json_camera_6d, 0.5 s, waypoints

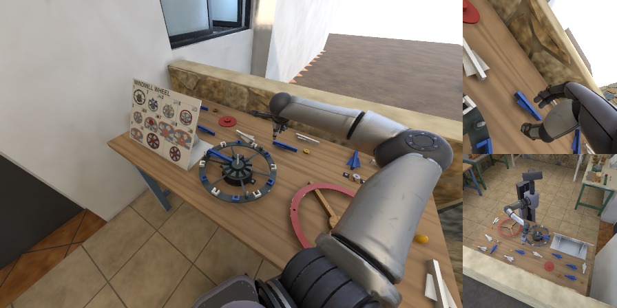R 192 -85 649, 2 72 69, 51 -60 61, 38, tips 13 14 104, 20 64 105, 5 65 105, -9 34 55. Base. Head -26 46. Camera 535, 0 -70 -72
{"arm": {"position": [0.192, -0.085, 0.649], "rotation": [-0.857, -0.344, 0.384, 0.515, -0.604, 0.609], "gripper": 0.038, "thumb": [0.013, 0.014, 0.104], "index": [0.020, 0.064, 0.105], "middle": [0.005, 0.065, 0.105], "ring": [-0.009, 0.034, 0.055]}, "base": [0.000, 0.000, 0.000], "head": [-0.448, 0.798]}

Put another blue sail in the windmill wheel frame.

{"arm": {"position": [0.285, -0.076, 0.704], "rotation": [-0.858, -0.368, 0.359, 0.514, -0.613, 0.600], "gripper": 0.038, "thumb": [0.013, 0.014, 0.104], "index": [0.020, 0.065, 0.105], "middle": [0.005, 0.065, 0.105], "ring": [-0.009, 0.034, 0.055]}, "base": [0.000, 0.000, 0.000], "head": [-0.447, 0.798]}
